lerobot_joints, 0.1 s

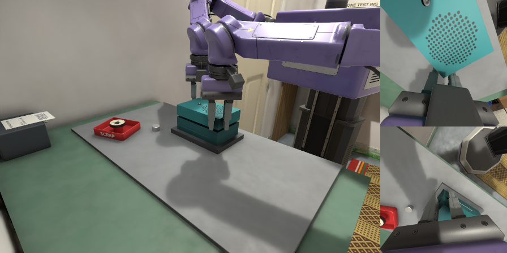R joints 125 36 50 110 -46 -78 22, 471 -146 90, 0 0 -100, -87 50 0, 28. L joints 90 21 91 86 -55 -111 -19, 529 36 91, 0 1 -100, -87 50 0, 28. Torso joints 723. Base. Camera 866 448 325, -47 -78 -42, -86 51 2
{"right_j1.pos": 125.3, "right_j2.pos": 36.1, "right_j3.pos": 50.3, "right_j4.pos": 110.5, "right_j5.pos": -46.0, "right_j6.pos": -78.1, "right_j7.pos": 21.8, "right_grip.pos": 30, "left_j1.pos": 89.8, "left_j2.pos": 21.3, "left_j3.pos": 90.8, "left_j4.pos": 85.9, "left_j5.pos": -55.0, "left_j6.pos": -110.7, "left_j7.pos": -19.5, "left_grip.pos": 30, "t1.pos": 723.4, "forward.pos": 0.0, "left.pos": 0.0, "turn_left.pos": 0.0}

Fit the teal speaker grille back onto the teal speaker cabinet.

{"right_j1.pos": 124.8, "right_j2.pos": 35.7, "right_j3.pos": 50.5, "right_j4.pos": 110.2, "right_j5.pos": -46.4, "right_j6.pos": -77.3, "right_j7.pos": 21.4, "right_grip.pos": 28, "left_j1.pos": 89.4, "left_j2.pos": 20.8, "left_j3.pos": 90.8, "left_j4.pos": 86.0, "left_j5.pos": -55.4, "left_j6.pos": -109.8, "left_j7.pos": -19.3, "left_grip.pos": 27, "t1.pos": 723.4, "forward.pos": 0.0, "left.pos": 0.0, "turn_left.pos": 0.0}
